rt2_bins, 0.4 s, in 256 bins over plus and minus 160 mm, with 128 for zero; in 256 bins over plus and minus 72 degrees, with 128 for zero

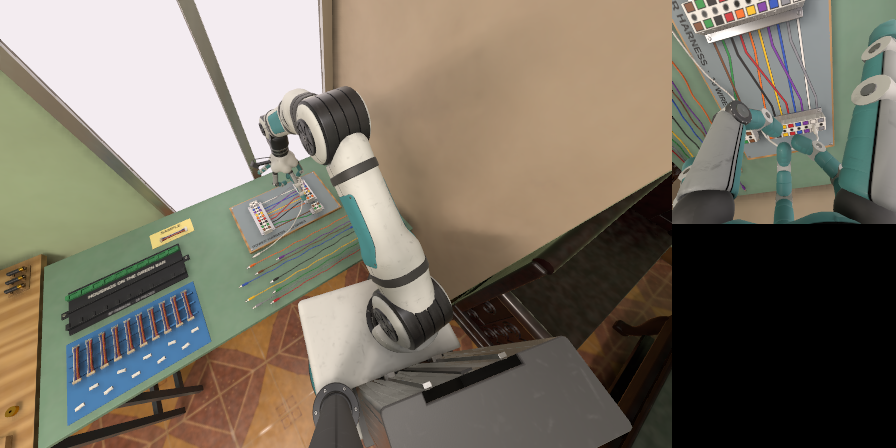R 666 162 130, 0 0 -100, 61 -79 0, 17, tips 0 -16 133, 113 -36 129, 10 14 133, -10 13 133, -112 -37 129. Base. Camera 9 167 832, 50 -16 -85, -29 -96 0

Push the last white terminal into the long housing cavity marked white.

0 56 186 124 128 128 180 228 128 128 128 128 128 128 128 128 128 128 128 128 128 128 128 128 128 128
